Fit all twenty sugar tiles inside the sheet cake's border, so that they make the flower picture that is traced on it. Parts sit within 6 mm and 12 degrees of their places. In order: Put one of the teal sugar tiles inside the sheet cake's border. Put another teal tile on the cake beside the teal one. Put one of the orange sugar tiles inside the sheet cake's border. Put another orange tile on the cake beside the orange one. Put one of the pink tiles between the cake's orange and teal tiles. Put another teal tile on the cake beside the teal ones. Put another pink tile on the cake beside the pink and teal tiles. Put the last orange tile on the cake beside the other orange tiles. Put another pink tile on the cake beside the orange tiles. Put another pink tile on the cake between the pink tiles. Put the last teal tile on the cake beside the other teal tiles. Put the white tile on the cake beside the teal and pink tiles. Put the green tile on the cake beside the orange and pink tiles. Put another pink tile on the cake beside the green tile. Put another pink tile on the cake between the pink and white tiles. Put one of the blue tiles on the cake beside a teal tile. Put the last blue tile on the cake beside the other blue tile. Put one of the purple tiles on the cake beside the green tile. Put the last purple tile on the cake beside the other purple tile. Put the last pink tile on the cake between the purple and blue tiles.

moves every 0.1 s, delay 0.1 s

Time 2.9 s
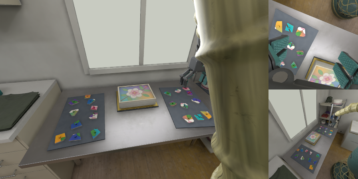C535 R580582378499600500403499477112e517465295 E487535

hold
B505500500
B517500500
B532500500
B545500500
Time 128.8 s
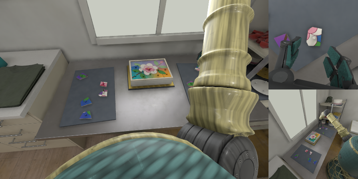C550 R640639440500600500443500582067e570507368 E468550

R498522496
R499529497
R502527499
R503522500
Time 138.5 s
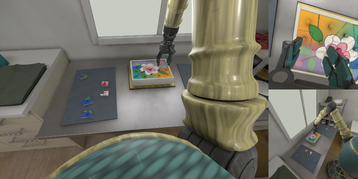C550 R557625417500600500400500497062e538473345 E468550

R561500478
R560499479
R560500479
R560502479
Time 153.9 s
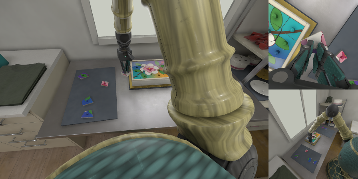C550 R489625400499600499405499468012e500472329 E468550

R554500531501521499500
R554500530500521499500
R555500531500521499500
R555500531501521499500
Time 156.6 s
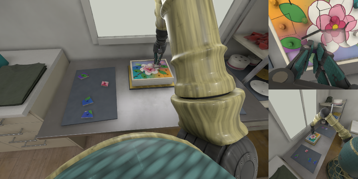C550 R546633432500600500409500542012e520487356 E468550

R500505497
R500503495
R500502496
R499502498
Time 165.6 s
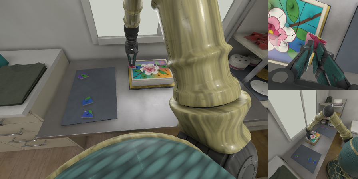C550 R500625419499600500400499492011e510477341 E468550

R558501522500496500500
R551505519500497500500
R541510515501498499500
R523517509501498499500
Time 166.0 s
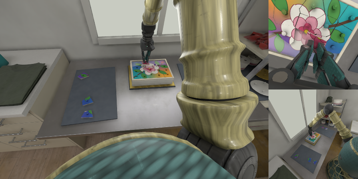C550 R524626428499600499401499487011e527478349 E468550

R507520503
R500514500
R499504499
hold
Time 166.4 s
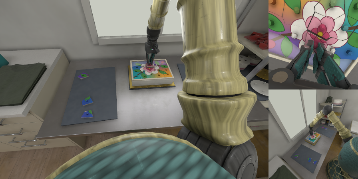C550 R531633431500600500401499485011e532483354 E468550

hold
hold
hold
R498500500
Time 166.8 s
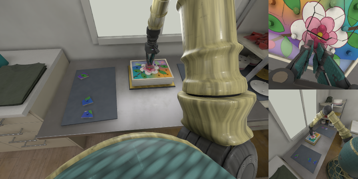C550 R531633431500600500401500485011e531483354 E468550

hold
hold
hold
R501499500
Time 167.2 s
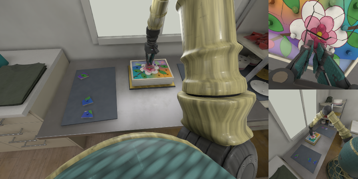C550 R530633431500600500401500485011e531483354 E468550

hold
R500500500
R501501500
R501503500
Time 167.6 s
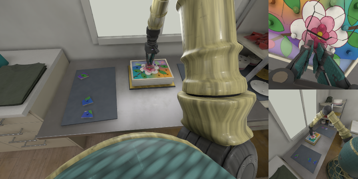C550 R530633431500600500401500485011e531483354 E468550

R501506500
R501507499
R501504498
R501502498
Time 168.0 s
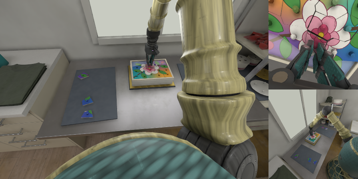C550 R531635431500600500401500485011e531484356 E468550

R501502498
R500502499
R500501500
hold
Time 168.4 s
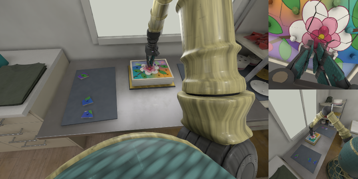C550 R531636430500600500401500485011e532485356 E468550

hold
R500501499500500500510
hold
hold
hold
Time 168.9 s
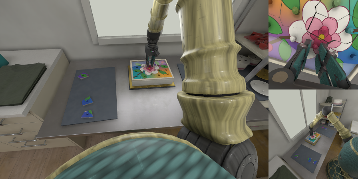C550 R531637430500600500401500485021e532485356 E468550

R500493500
R500481500
R493473496500498500500
R481472488500494500500e488481479
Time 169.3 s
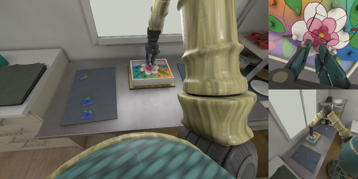C550 R531632430500600500401500485021e532483354 E468550

R468479479500489500513e483482477
R456489471500485499500e481485479
R450497467500483499526e481489482
R448500466499482500500e480491483
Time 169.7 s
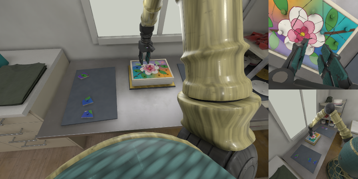C550 R516625421500600500405500467038e526476345 E468550

R448501466499482501515e480492484
R447500466500482501500e480492484
R448499465500482500507
R449499466499482500500
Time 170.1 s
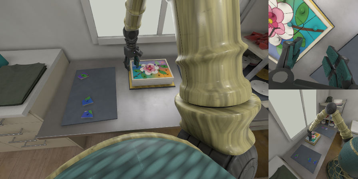C550 R494625406500600500418501443065e516472338 E468550

R447500466499482501500
R448500466499482501500
R449500466500482501500
R448499465500482501500
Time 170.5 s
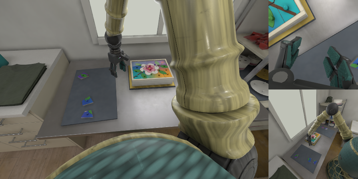C550 R475625393501600500433500426067e507470331 E468550

R448500465499482500500
R448500466499482500500
R448500466500482501500
R448499466500482501500
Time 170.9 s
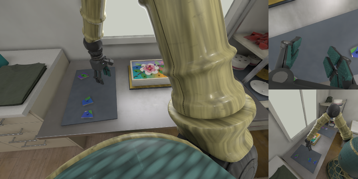C550 R450625377501600500459500409067e497470325 E468550

R449499466499482501500
R448501466499482501500
R453510470500484501500
R460523474500486501500
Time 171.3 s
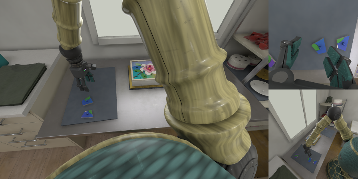C550 R428625363501600500484500401067e487472319 E468550

R473530482499490500500
R487529492
R497521498500499501500
R500509500
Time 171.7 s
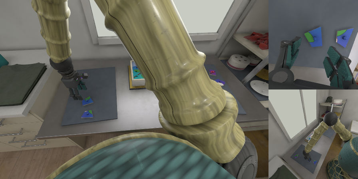C550 R419637356501600500496500400067e476480320 E468550

R500502500
hold
hold
hold
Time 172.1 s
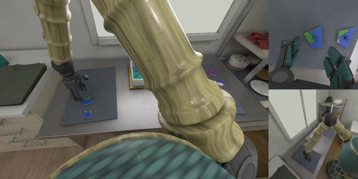C550 R418638356500600500496500400067e475481321 E468550

R501499500
R502499500
hold
hold
R500500499
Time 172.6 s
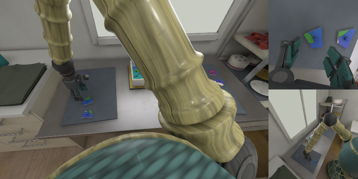C550 R419638356500600500496500400067e475481321 E468550

hold
R500501499500500500463
R501507500
R501515499
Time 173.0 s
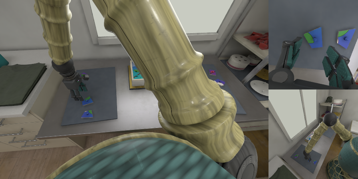C550 R419639356500600500496500400053e475481321 E468550

R501524499
R501527499
R501524499
R501516500
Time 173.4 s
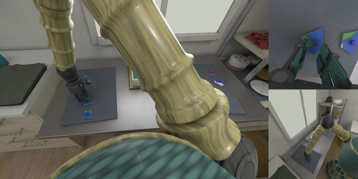C550 R419647356500600500496500400030e471487324 E468550

R500508500
hold
hold
R500499500500500500479
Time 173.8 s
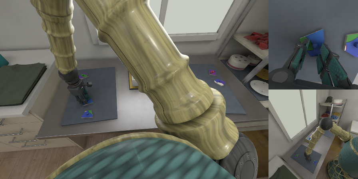C550 R419652356500600500496500400030e469490326 E468550

hold
hold
R500500499
hold
hold
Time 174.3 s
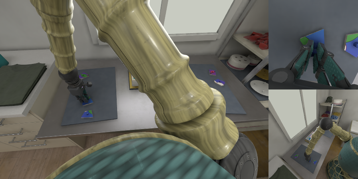C550 R419652356500600500496500400012e469489326 E468550

hold
R500487500
R501473501e512482489
R503456503500502500500
R508447507500505500500
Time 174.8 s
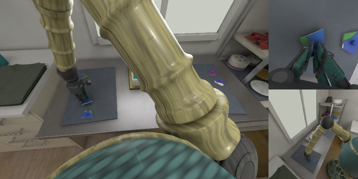C550 R419646356500600500496500400012e472486323 E468550

R519451519500512500500
R531463531500519500500
R539480540499525500500
R543492545499528500500
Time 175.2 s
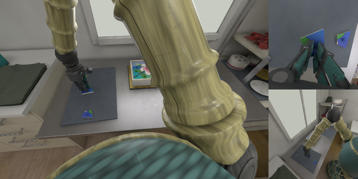C550 R427627364500600500480500402012e484474319 E468550

R545499546500529499500
R546500545500529499500
R545500545501528499500
R545500546501529499500
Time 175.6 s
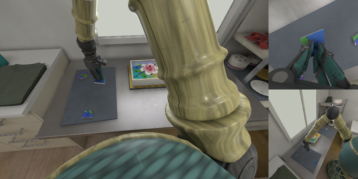C550 R446625382500600499441499419012e492473325 E468550

R545500546501529499500
R545500545500529500500
R545500544500528500500
R546500545501529499500e503511517
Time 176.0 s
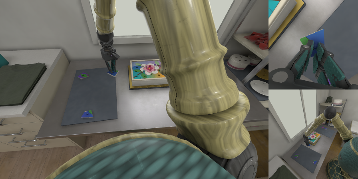C550 R463625399500600499416500446012e497475332 E468550

R545500546501529499500e500513517
R544500545501528499500e503514519
R545500545501528499500
R545501544501528499500
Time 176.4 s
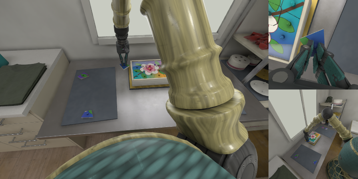C550 R483625419499600499401499487012e500480341 E468550

R538505538500525500500
R530510530501520500500
R518517518501512499500
R507521507
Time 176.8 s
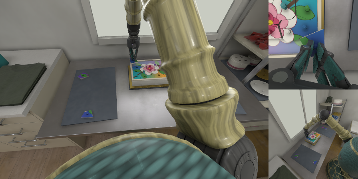C550 R502627438499600499404499529012e503488350 E468550

R500514500
hold
R499499499
hold
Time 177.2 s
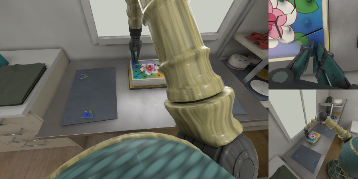C550 R504633439500600499405500532012e503492354 E468550

R499500500500500500500
hold
hold
R499499500
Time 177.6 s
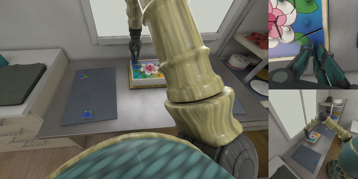C550 R503633440500600500405500532012e503492354 E468550

hold
hold
hold
R500500499
R501502498
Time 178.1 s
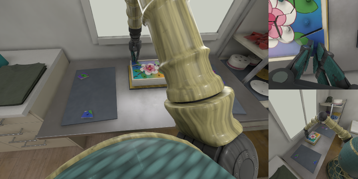C550 R503633440500600500405500532012e503492354 E468550

R501505499
R500507500
R499505499
R499503498
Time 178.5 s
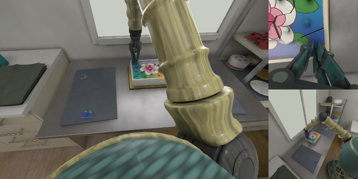C550 R503635439500600500405500532012e503493355 E468550

R499502498
R498502499
R498502500
hold
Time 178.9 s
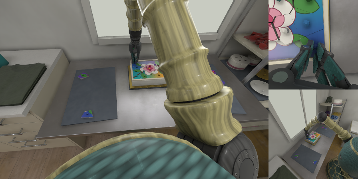C550 R503636439500600500405500532012e502493355 E468550

hold
R498501500500500501510
hold
hold
hold
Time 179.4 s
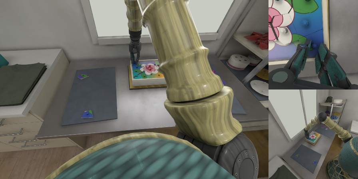C550 R503637439500600500405500532022e503493355 E468550

R501493499
R501482499
R496473494500496500500
R488472483500489499500
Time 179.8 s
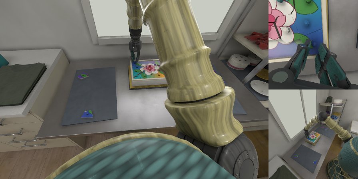C550 R503632439499600500405500532022e503491354 E468550

R479479469500481499513
R470490457500473500500
R466497451500468500526
R465499450499466500500
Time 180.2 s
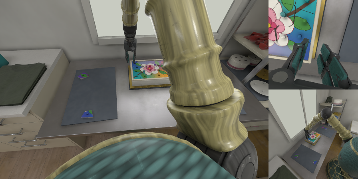C550 R495625427500600500400500506033e504481344 E468550

R464500449499466500513e499483478
R464500449499467500500
R465500448499467500508
R465499449499467500500
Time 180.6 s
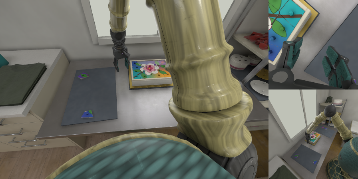C550 R478625403501600500413501451065e503474334 E468550

R465500449499467501500
R464500449499466501500
R464500449499466500500
R464499449500467500500
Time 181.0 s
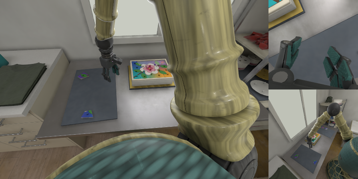C550 R463625381500600500447500415067e502469326 E468550

R464500448499467501500
R464499449499467501500
R464499450499466500500
R464500449499467500500
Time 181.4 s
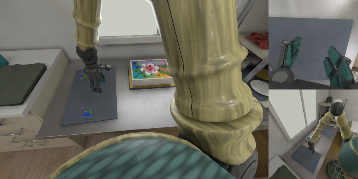C550 R448625359500600501494501400067e499466319 E468550

R464501448499467501500
R464501448499467501500
R467509453499469500500
R473522461499475500500
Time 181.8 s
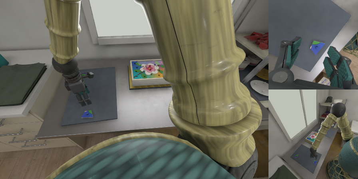C550 R433625337500600501542501409067e493466314 E468550

R481531473499483501500
R490530487499492501500
R497521497
R500509500500500500500
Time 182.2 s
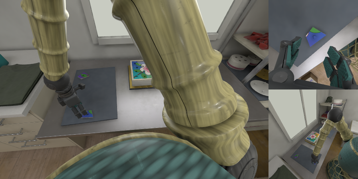C550 R426637328501600500561500421067e482473315 E468550

R500502500
hold
hold
hold
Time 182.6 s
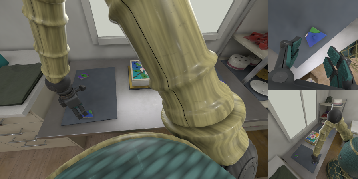C550 R426638328501600500561500421067e480474315 E468550

hold
R501499501
hold
hold
hold
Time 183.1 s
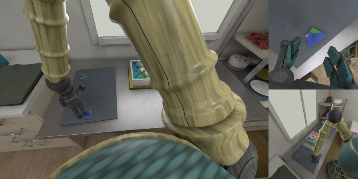C550 R426638328501600500561500421067e480474316 E468550

R501508501500500500463
R502516502
R503524503
R502527502
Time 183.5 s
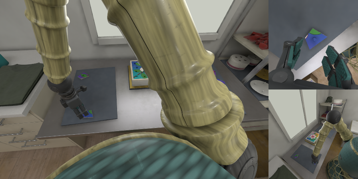C550 R427642329500600500561500421049e478476317 E468550

R501523501
R500516500
R500508500
hold
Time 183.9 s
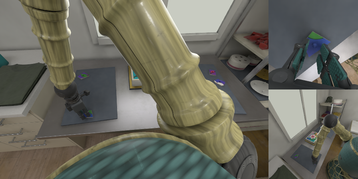C550 R427651329501600500561500421030e471483319 E468550

R500500500
R500500499500500500479
hold
R500499500
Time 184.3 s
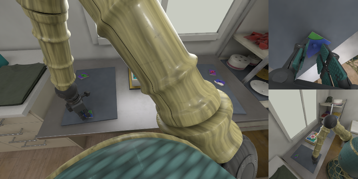C550 R427652329501600500561500421026e471483319 E468550

hold
hold
hold
R500487500
